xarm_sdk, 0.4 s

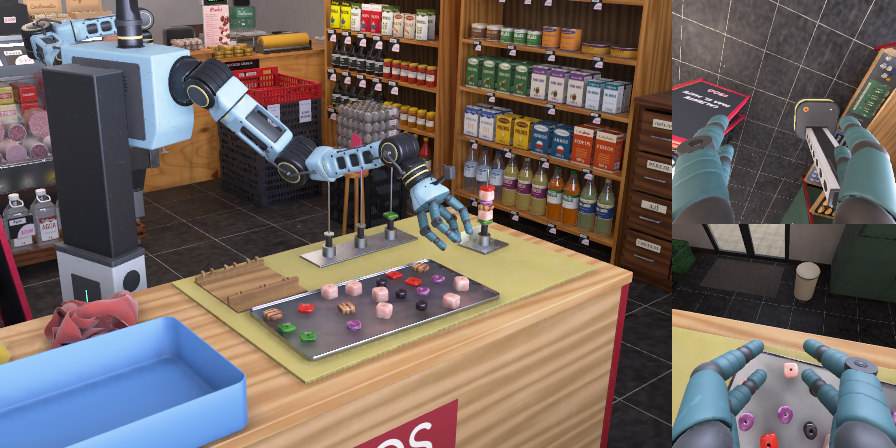R 103 -867 166, -10 -68 -73, -99 14 0, 40, tips 19 -28 131, 19 28 131, -19 27 131, -19 -28 131. L 419 340 303, 0 0 -100, 0 -100 0, 112, tips 19 66 131, 19 -66 131, -19 -66 131, -19 66 131. Base. Camera -1313 -1493 751, 79 51 -34, 55 -84 0
right.set_servo_cartesian([103.0, -866.7, 166.4, 179.6, -43.2, -97.8])
right.set_gripper_position(304)
right.move_thumb(18.6, -28.2, 130.7)
right.move_index(18.6, 27.9, 131.3)
right.move_middle(-18.6, 27.4, 130.6)
right.move_ring(-18.6, -27.5, 130.9)
left.set_servo_cartesian([418.7, 340.4, 302.9, 179.9, 0.1, 0.0])
left.set_gripper_position(850)
left.move_thumb(18.6, 66.1, 131.0)
left.move_index(18.6, -66.1, 131.0)
left.move_middle(-18.6, -66.1, 131.0)
left.move_ring(-18.6, 66.1, 131.0)
base.move(0.0, 0.0, 0.0)

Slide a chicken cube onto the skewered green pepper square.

right.set_servo_cartesian([86.8, -888.4, 85.2, 179.6, -42.7, -95.2])
right.move_index(18.6, 27.9, 131.2)
right.move_middle(-18.6, 27.8, 130.7)
right.move_ring(-18.6, -27.9, 130.9)
left.set_servo_cartesian([418.8, 340.3, 302.9, 179.9, 0.1, 0.0])
